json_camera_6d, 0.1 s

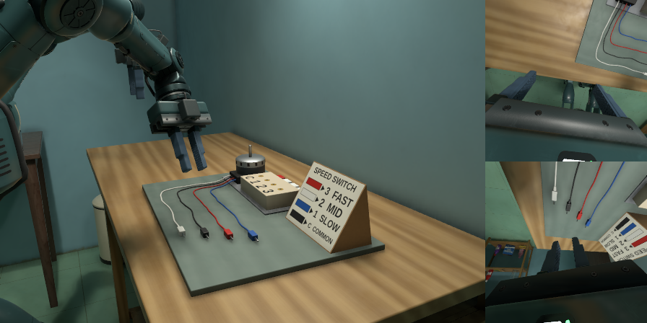R -92 5 738, 30 93 -20, 73 -9 68, 24. L -282 -185 1054, 3 96 27, 38 24 -90, 110. Base. Camera 354, -3 -96 -27
{"right": {"position": [-0.092, 0.005, 0.738], "rotation": [-0.617, 0.349, 0.705, 0.728, -0.086, 0.680], "gripper": 0.024}, "left": {"position": [-0.282, -0.185, 1.054], "rotation": [0.926, -0.124, 0.356, 0.376, 0.240, -0.895], "gripper": 0.110}, "base": [0.000, 0.000, 0.000]}

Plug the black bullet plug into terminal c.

{"right": {"position": [-0.085, 0.028, 0.743], "rotation": [-0.490, 0.391, 0.779, 0.821, -0.091, 0.563], "gripper": 0.024}, "left": {"position": [-0.282, -0.185, 1.054], "rotation": [0.926, -0.124, 0.356, 0.376, 0.239, -0.895], "gripper": 0.110}, "base": [0.000, 0.000, 0.000]}
